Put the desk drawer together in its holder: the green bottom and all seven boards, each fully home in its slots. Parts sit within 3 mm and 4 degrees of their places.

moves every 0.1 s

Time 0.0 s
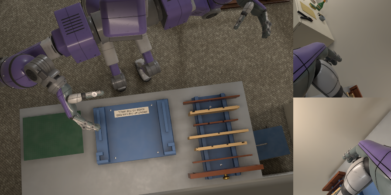C577 R462716287599510489485542410096t515488623i521606624m504606625r487607622e364751330 L596732365480514403402490519096t515512623i521394624m504394625r487393622e573798428

hold
R500498500 L500499500
R500495501e500496500 L500495500e499495504
R500490501e500492500 L500490501e497490506
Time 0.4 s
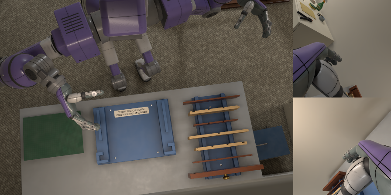C577 R462714287599510489485542410096t515488623i521606624m504606625r487607622e364750330 L596731365480514403402490519096t515512623i521394624m504394625r487393622e573797428

R500486501e500487501 L500486501e497486507
R499482500e499482502 L500483500e498482506
R500479500e499478503 L500479500e500479506
R500475500500500500500e498473503 L500475500e502475506
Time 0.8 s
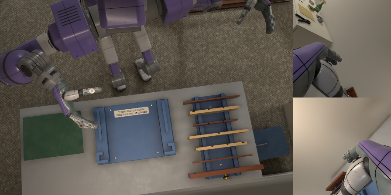C577 R462706287599510489486542410096t515488623i521606624m504606625r487607622e364742330 L596722365480514403402490519096t515512623i521394624m504394625r487393622e573789431

R500473500e498471503 L500473500499500500500e503473506
R500475500e499473503 L500475500e503475505
R500480500e499479502 L500480500e501480503
R500481500e499480503 L500481500e501480502
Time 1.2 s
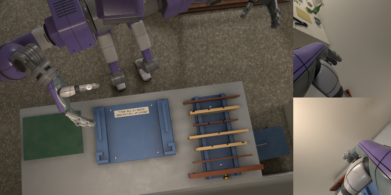C577 R462695287599510489486542410096t515488623i521606624m504606625r487607622e363730331 L596712365480513403402490519096t515512623i521394624m504394625r487393622e574778433

R500481500e499480503 L500481500e500481502
R500480500499500500500e499479503 L500480501e500480502
R500478500e499477503 L500478501e501478502
R500479500e499478503 L500479500e500479501
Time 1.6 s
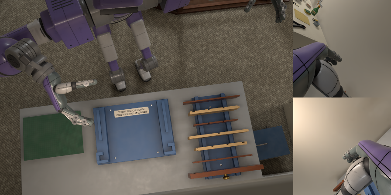C577 R462686287599510489486541410096t515488623i521606624m504606625r487607622e362720333 L596702365480513403402490519096t515512623i521394624m504394625r487393622e574769434

R500478501e499477503 L500479500e500479501
R500478500e499476503 L499479500e501479502
R500478500e498476504 L499479500e501479502
R499480501e498478504 L500480500e499481501
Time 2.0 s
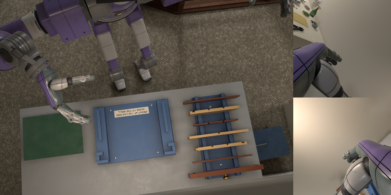C577 R462676287599510489486541410096t515488623i521606624m504606625r487607622e362709334 L595693365480513403402490519096t515512623i521394624m504394625r487393622e575759435

R499480500e498478504 L500479501e499480500
R500477500e498474505 L500477501e500478501
R500477501e498473506 L500477500e499478502
R500477501e497472507 L500477500e498478502
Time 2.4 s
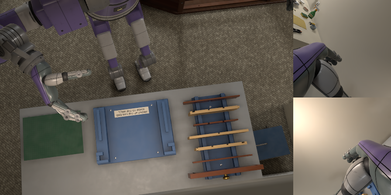C577 R462668288599510489486541410096t515488623i521606624m504606625r487607622e361698336 L595684366480513403402490519096t515512623i521394624m504394625r487393622e575749435

R500477500e497471507 L500477501499500499500e497478501
R500478500e497472508 L500479500e497479501
R500480501e497473509 L500481500500500500500e497480501
R500480500e496469511 L500480500e498479502
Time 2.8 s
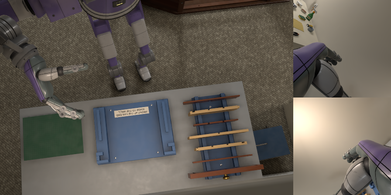C577 R461656288599509489486541410096t515488623i521606624m504606625r487607622e360685339 L595674366480512403402491519096t515512623i521394624m504394625r487393622e573740435

R500481499e495468513 L500481500e498480502
R502488497e496464514 L500483500e496482502
R502489497e495463515 L500487499501500500500e493484502
R500493498e496469514 L501493498e492489502
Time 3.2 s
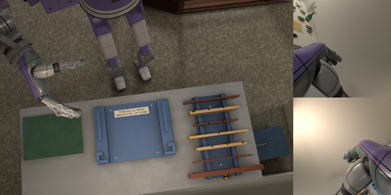C577 R462650287599510489486541410096t515488623i521606624m504606625r487607622e358670345 L595667365479513403402490520096t515512623i521394624m504394625r487393622e572732436

R500499498501501500500e498479510 L501497498501500501500e496494501
R501502498e500491503 L500501499
R501501499501500500500 L500500500
hold
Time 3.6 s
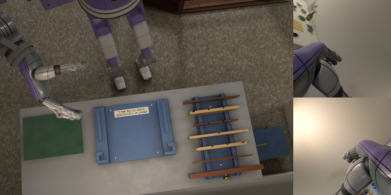C577 R462652286599510489486542411096t515488623i521606624m504606625r487607622e357665347 L596668365479514403402489519096t515512623i521394624m504394625r487393622e570731437

hold
hold
L500499500 B500501497
B500504488
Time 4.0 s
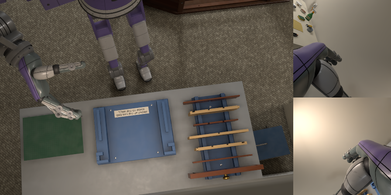C577 R461651287599510488485542411096t515488623i521606624m504606625r487607622e357665348 L595667364479513403403489520096t515512623i521394624m504394625r487393622e571731436

B501509475
B501515461
B502519449
B503522440
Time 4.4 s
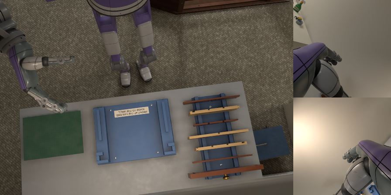C577 R453651291596510475473542413096t515488623i521606624m504606625r487607622e357665362 L596667350466513407406489532096t515512623i521394624m504394625r487393622e579731426

B503524433
B503526428
B503526429
B503526430
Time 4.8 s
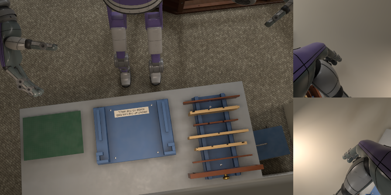C577 R440651300589510455455542421096t515488623i521606624m504606625r487607622e362665390 L592667326447513416415489552096t515512623i521394624m504394625r487393622e592731405

B503524435
B502520444
B502516454
B501513465
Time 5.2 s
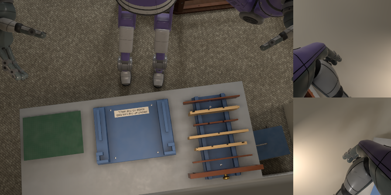C577 R432651308580510441443542430096t515488623i521606624m504606625r487607622e370665411 L586667309434513426425489565096t515512623i521394624m504394625r487393622e600731385

B500508479
B500503491
hold
hold
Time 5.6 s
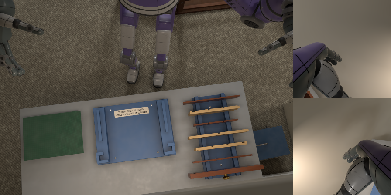C577 R430651310578510439441542431096t515488623i521606624m504606625r487607622e373665416 L585667307432513428427489567096t515512623i521394624m504394625r487393622e601731381

R499500500
hold
hold
hold
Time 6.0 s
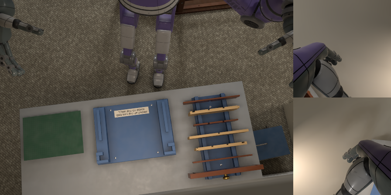C577 R430651310579510439441542431096t515488623i521606624m504606625r487607622e372665416 L585667307432513428427489567096t515512623i521394624m504394625r487393622e601731381

hold
R500500500
R501501500
R502504500501498498500
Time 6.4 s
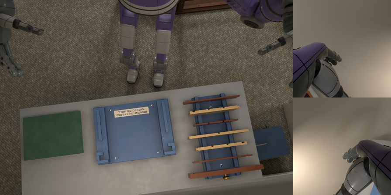C577 R430651310578510439441542431096t515488623i521606624m504606625r487607622e372665416 L585667307432513428427489567096t515512623i521394624m504394625r487393622e601731381

R503507499503496496500
R504510499504494495500e500501500
R505511499504493493500e500501501
R506512499504493491500e499505500
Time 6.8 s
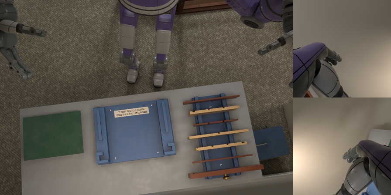C577 R433656309585505447452552429096t515488623i521606624m504606625r487607622e372666416 L585667307432513428427489567096t515512623i521394624m504394625r487393622e601731381

R506513499504492488500e499508500
R505513497504492486500e499508497
R502511496503493484500e500508498
R498511494502494482500e500508498
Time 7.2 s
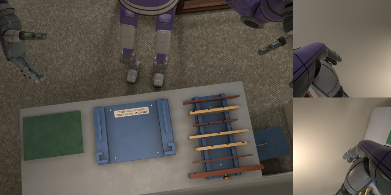C577 R435660309590488457474564428096t515488623i521606624m504606625r487607622e372670415 L585667307432513428427489567096t515512623i521394624m504394625r487393622e601731381

R494510491501497480500e500508498
R488512486502501479500e500508497
R481515483502505479500e498509497
R475521481503508479500
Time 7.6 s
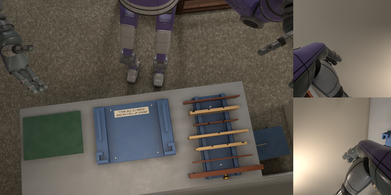C577 R428665302580462454493571430096t515488623i521606624m504606625r487607622e371674414 L585667307432513428427489567096t515512623i521394624m504394625r487393622e601731381

R468526479504512480500
R463538477508516482500
R461545480510518485500
R460554483513519488500
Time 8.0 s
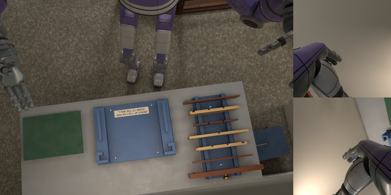C577 R410683292555452431497580441096t515488623i521606624m504606625r487607622e371679412 L585667307432513428427489567096t515512623i521394624m504394625r487393622e600731381

R460564488516520490500
R464567495518518493500
R468573502521517495500 Le502500499
R473574508524515496500
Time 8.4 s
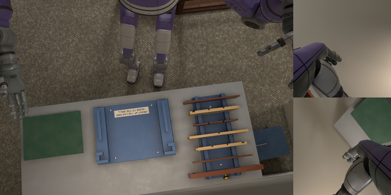C577 R394708289530466411492592463096t515488623i521606624m504606625r487607622e371683411 L585666307432513428427490567096t515512623i521394624m504394625r487393622e602731381

R476579515526513497500
R484588521527510497500
R489566524523507498500
R494556525521505498500e500502496
